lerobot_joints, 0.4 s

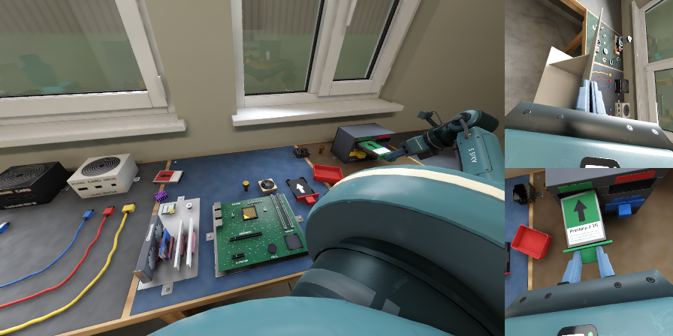R joints -48 51 92 73 -105 87 -38, 133 -784 117, 53 -21 -82, -37 -93 0, 27. L joints 72 131 -27 111 -70 80 56, 245 545 437, 71 27 -65, 66 -56 50, 2. Torso joints 324. Base. Head -42 38. Camera 94 -57 464, 59 -52 -62, -67 -75 0
{"right_j1.pos": -47.9, "right_j2.pos": 51.0, "right_j3.pos": 91.9, "right_j4.pos": 73.4, "right_j5.pos": -105.0, "right_j6.pos": 87.2, "right_j7.pos": -38.2, "right_grip.pos": 24, "left_j1.pos": 71.7, "left_j2.pos": 131.4, "left_j3.pos": -27.1, "left_j4.pos": 110.7, "left_j5.pos": -69.6, "left_j6.pos": 80.4, "left_j7.pos": 56.1, "left_grip.pos": 2, "t1.pos": 323.6, "forward.pos": 0.0, "left.pos": 0.0, "turn_left.pos": 0.0, "pan.pos": -41.8, "tilt.pos": 38.1}

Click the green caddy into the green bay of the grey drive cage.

{"right_j1.pos": -46.8, "right_j2.pos": 50.3, "right_j3.pos": 90.3, "right_j4.pos": 75.9, "right_j5.pos": -106.2, "right_j6.pos": 85.1, "right_j7.pos": -33.9, "right_grip.pos": 1, "left_j1.pos": 71.8, "left_j2.pos": 131.4, "left_j3.pos": -27.0, "left_j4.pos": 110.7, "left_j5.pos": -69.5, "left_j6.pos": 80.4, "left_j7.pos": 56.2, "left_grip.pos": 0, "t1.pos": 323.8, "forward.pos": 0.1, "left.pos": 0.0, "turn_left.pos": 0.0, "pan.pos": -41.8, "tilt.pos": 38.1}
